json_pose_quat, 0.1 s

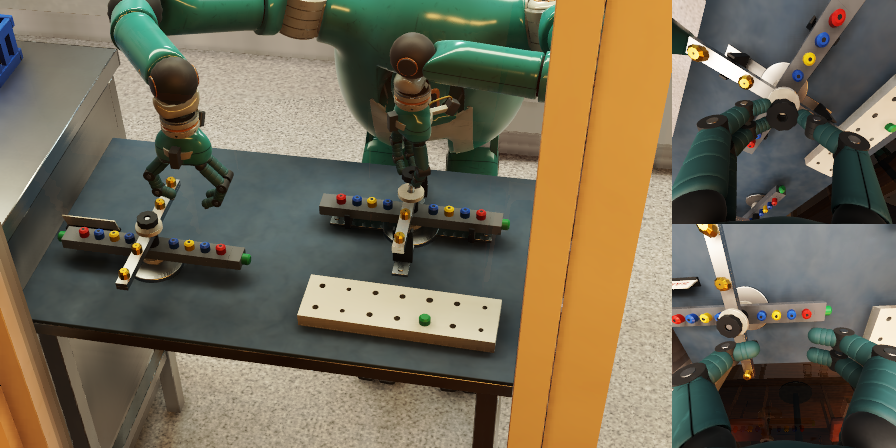R 548 -325 154, 1 -2 -100, 1 100 -2, 47, tips 0 -33 130, 12 31 131, -12 31 131. L 392 19 130, 0 1 -100, 87 49 0, 25, tips 0 21 145, 12 -22 146, -12 -20 146. Base. Camera 1830 212 1303, -73 -17 -66, -19 98 -4
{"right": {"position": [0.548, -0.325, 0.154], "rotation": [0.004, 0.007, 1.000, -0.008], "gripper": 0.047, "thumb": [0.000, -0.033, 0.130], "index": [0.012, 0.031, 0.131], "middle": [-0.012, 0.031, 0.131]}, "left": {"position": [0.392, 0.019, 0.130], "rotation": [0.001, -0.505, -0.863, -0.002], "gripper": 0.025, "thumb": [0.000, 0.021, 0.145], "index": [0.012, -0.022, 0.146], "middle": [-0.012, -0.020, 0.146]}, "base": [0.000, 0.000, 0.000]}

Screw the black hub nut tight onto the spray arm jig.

{"left": {"position": [0.393, 0.018, 0.125], "gripper": 0.010, "thumb": [0.000, 0.000, 0.136], "index": [0.012, -0.005, 0.141], "middle": [-0.012, -0.004, 0.141]}}
